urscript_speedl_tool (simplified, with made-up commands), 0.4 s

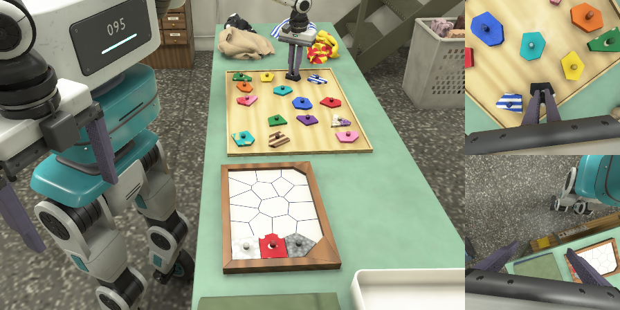R -229 377 347, 0 100 0, 46 0 89, 128. L 227 653 1293, 0 100 0, -87 0 49, 13. Base. Camera 687, -1 64 77, 100 2 0

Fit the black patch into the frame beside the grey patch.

right: speedl(in_tool([0.000, 0.000, 0.000, 0.00, 0.00, 0.00]), a=5)
right: rq_move(0)
left: speedl(in_tool([0.080, -0.036, -0.114, 0.00, 0.00, 0.00]), a=5)
left: rq_move(255)
set_base([0.000, 0.000, 0.000])
